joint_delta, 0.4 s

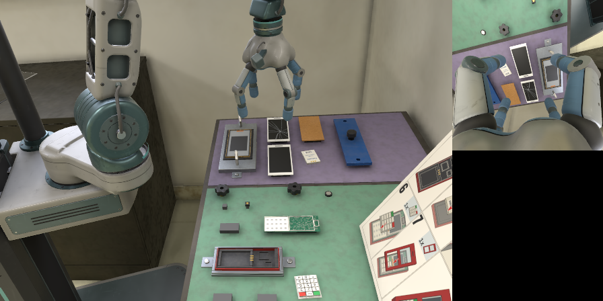R joints 48 -65 8 103 0 69 -88, 507 -25 170, -1 0 -100, -25 97 0, 118, tips 0 -67 158, 70 0 158, 0 69 158, -70 0 158. Torso joints 537. Base. Camera 260 -788 579, 14 82 -55, 97 -23 -9

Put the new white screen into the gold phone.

R543470618530501349371469t500515500i483500500m500483500r517500500
